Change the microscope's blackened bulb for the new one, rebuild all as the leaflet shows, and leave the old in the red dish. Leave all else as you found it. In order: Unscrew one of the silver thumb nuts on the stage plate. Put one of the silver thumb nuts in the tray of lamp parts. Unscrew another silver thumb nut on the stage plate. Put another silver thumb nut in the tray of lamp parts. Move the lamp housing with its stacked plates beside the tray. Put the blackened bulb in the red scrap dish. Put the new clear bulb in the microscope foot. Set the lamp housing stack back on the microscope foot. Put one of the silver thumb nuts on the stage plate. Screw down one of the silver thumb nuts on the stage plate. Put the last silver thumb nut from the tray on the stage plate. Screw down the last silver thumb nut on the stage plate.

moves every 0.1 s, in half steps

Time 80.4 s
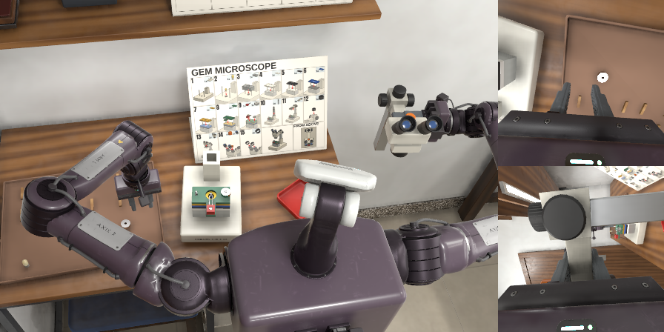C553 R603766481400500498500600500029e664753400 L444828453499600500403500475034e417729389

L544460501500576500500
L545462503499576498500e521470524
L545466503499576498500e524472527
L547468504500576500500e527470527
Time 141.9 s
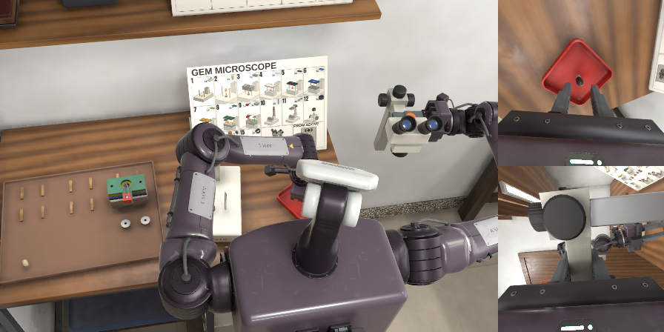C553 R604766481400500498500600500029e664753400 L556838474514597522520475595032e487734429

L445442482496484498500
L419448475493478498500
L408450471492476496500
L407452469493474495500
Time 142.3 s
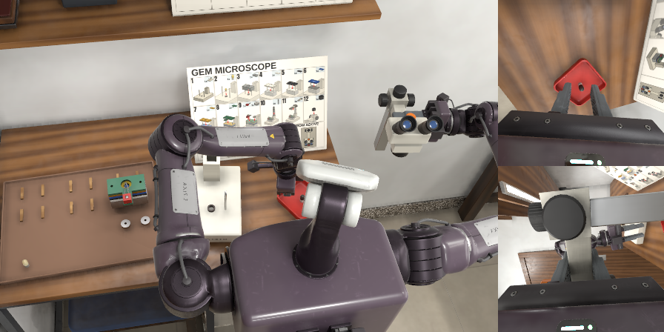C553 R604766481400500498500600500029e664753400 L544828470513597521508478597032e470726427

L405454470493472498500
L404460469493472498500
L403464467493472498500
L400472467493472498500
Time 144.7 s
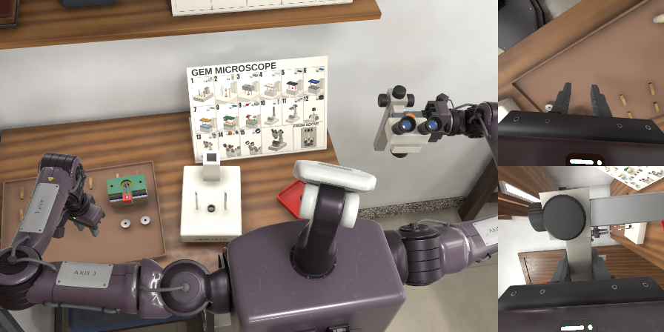C553 R603766481400500498500600500029e664753400 L412827433503600505408501538032e408740357

L398520468497472502500
L400522470497472502500
L400522470497474502500
L404520469497474502500
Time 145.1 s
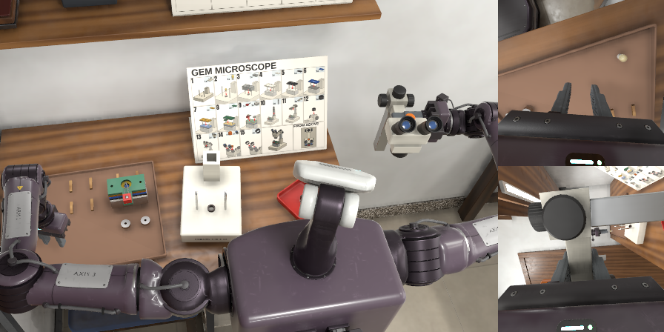C553 R603766481400500498500600500029e664753400 L387833426502600502401501516032e408741357

L408518471497474502500
L422516475497480502500
L441512480498486501500
L464506487500490503500
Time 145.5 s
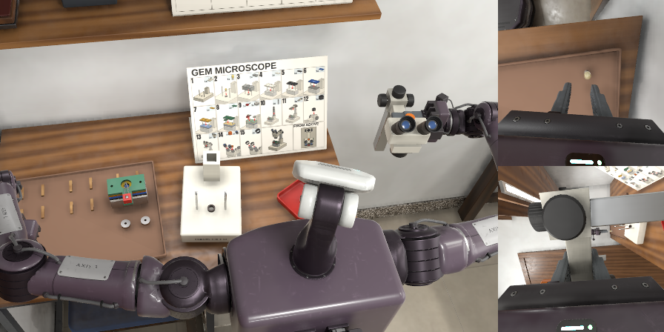C553 R603766481400501498501600500029e664753400 L370837421501600500400501500032e408741362

L485502491
hold
hold
hold
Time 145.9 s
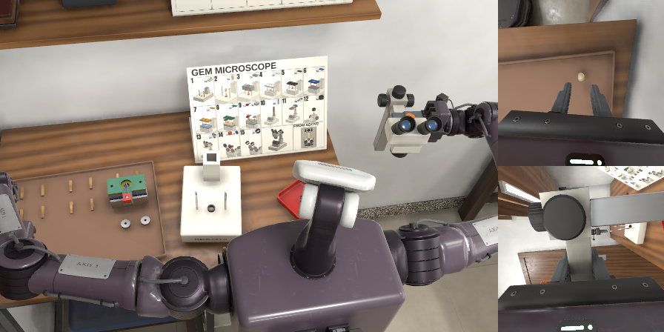C553 R603766481400500498500600500029e664753400 L368837420499600500400499498032e408741363

hold
L500500497
hold
L502500496
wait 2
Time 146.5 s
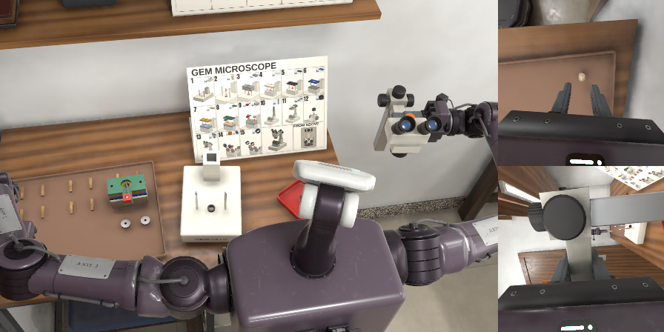C553 R603766481400500498500600500029e664753400 L369837421499600500400499498032e408741363

hold
L497516490502500499500
L496532482
L498538484
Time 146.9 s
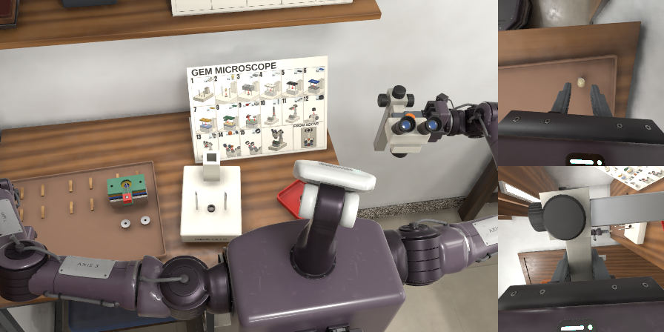C553 R603766481400500498500600500029e664753400 L368842419500600500400500498032e408742362

L499536493
L500530497
L500520497
L499510496
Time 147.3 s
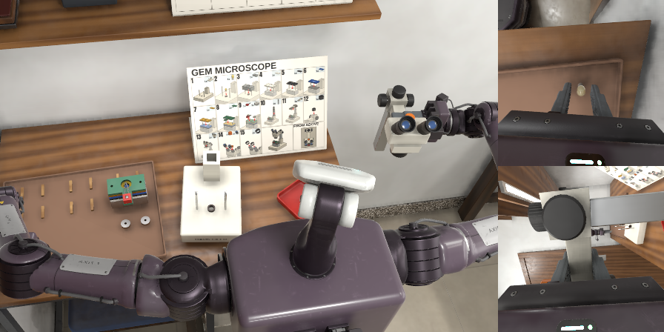C553 R603766481400500498500600500029e664753400 L368848419500600500400500498032e408744364

hold
hold
hold
L500500497500500500478
hold
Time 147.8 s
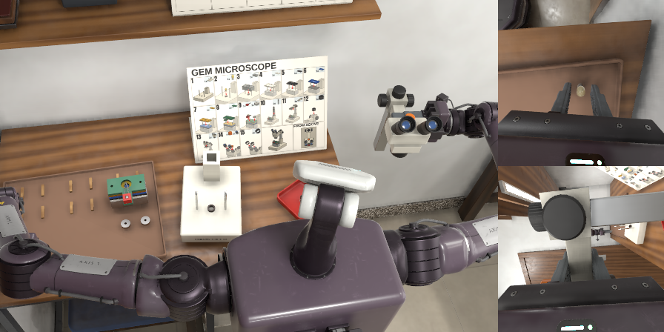C553 R603766481400500498500600500029e664753400 L368848419500600500400500498032e408744365

hold
L499498496
hold
hold
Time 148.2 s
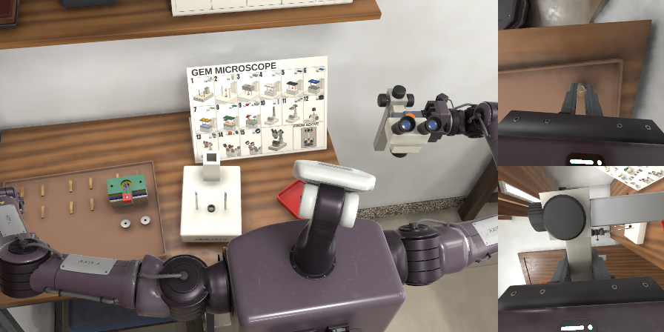C553 R603766481400500498500600500029e664753400 L368848419500600500400500498012e408744365

hold
L500500497500500500497
L499486498
L498462497
L510442500501508502500
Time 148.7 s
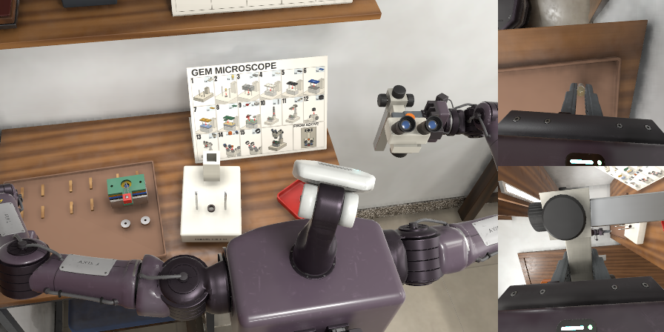C553 R603766481400500498500600500029e664753400 L368844419500600500400500498012e408743363

L528432506504522505500
L548436516508532514500
L568452525513534526500
L580464531518532532500
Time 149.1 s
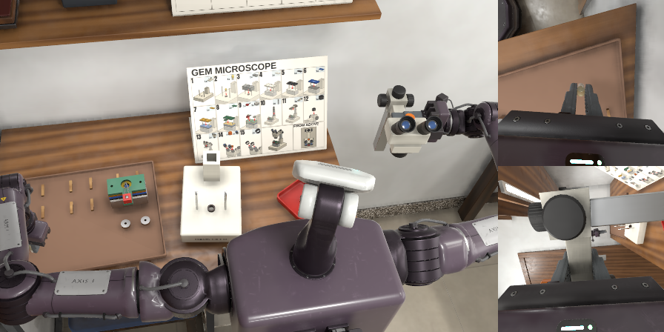C553 R603766481400500498500600500029e664753400 L378831423489599507403488519012e408743350

L586468534520532532500
L590470536518532526500
L591474535511532517500
L593476534505532509500
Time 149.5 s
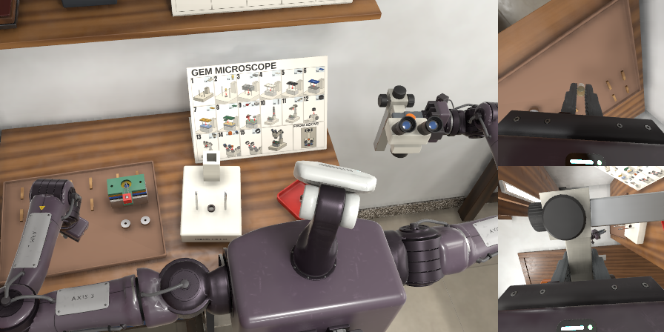C553 R603766480400500498500600500029e664753400 L398825431473593524415465539012e409745342

L593476531501532504500
L595474530500530500500
L593476528500530500500
L595476530498532501500
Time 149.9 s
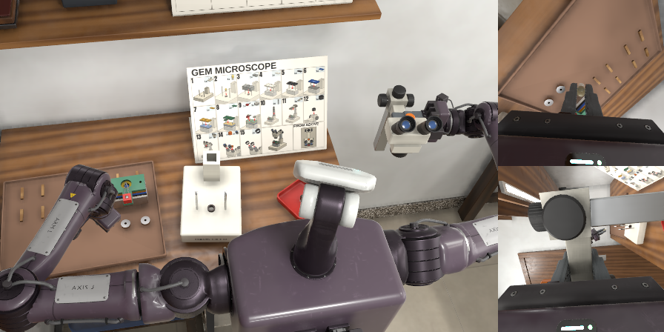C553 R603766481400500498500600500029e664753400 L419819439477592530427463557012e408743350

L595478530497532500500
L595480530499532498500e504472570
L595482530500532500500
L596482529496532498500
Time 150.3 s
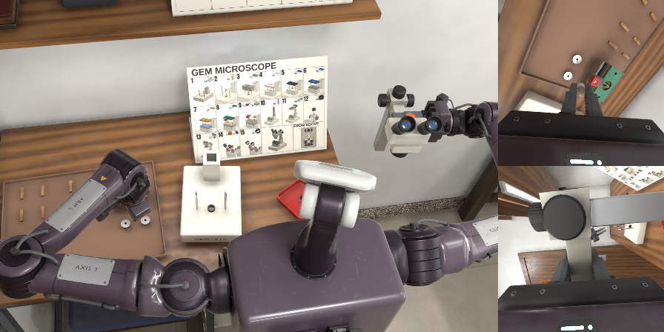C553 R603766481400500498500600500029e664753400 L441815446484593534444463574012e408737364

L598488525485532494500
L597490523474532490500e538458610
L599494522463532488500e558444622
L597492520461532493500e577436623
